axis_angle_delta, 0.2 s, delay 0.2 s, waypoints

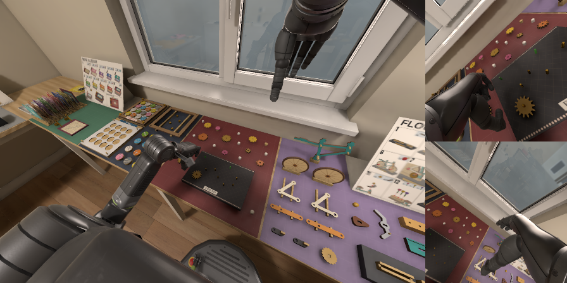R 436 29 432, 0 0 -100, 100 0 0, 96, tips 15 -12 123, 21 106 124, 4 106 125, -13 107 122, -28 104 102. L 396 279 41, 0 -1 -100, -99 14 0, 30, tips 16 -16 107, 16 -78 108, 6 -44 74, -10 -41 65, -21 -38 59. Camera 106 35 575, 61 29 -74, 40 -92 -3

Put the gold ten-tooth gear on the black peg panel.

right position: 0.0 0.0 0.0; rotation: 0.72 -0.69 0.09 0.1
left position: 6.2 6.3 -1.3; rotation: 0.05 -0.12 -0.99 3.1; gripper: 3.0; thumb: 0.1 -0.1 0.0; index: 0.0 0.0 0.0; middle: 0.0 0.0 0.0; ring: 0.0 0.1 0.1; little: 0.0 0.0 0.1
